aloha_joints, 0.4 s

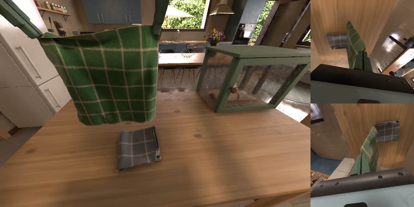R joints 164 15 -86 61 110 -97 -40, 575 -63 1221, 36 21 -91, -93 0 -37, 2. L joints 151 34 -63 68 96 -111 -52, 581 241 1214, 35 -25 -90, 93 -1 37, 2. Torso joints 296. Base. Head -8 35. Camera 235 -12 1214, 81 -11 -57, -14 -99 0
[2.641, 0.590, -1.108, 1.178, 1.670, -1.934, -0.907, 0.02, 2.866, 0.261, -1.499, 1.071, 1.916, -1.686, -0.692, 0.02, 0.296, 0.000, 0.000, 0.000, -0.141, 0.610]

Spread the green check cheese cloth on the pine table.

[2.641, 0.590, -1.108, 1.178, 1.670, -1.935, -0.908, 0.00, 2.866, 0.262, -1.499, 1.073, 1.916, -1.685, -0.691, 0.01, 0.296, 0.000, 0.000, 0.000, -0.140, 0.612]
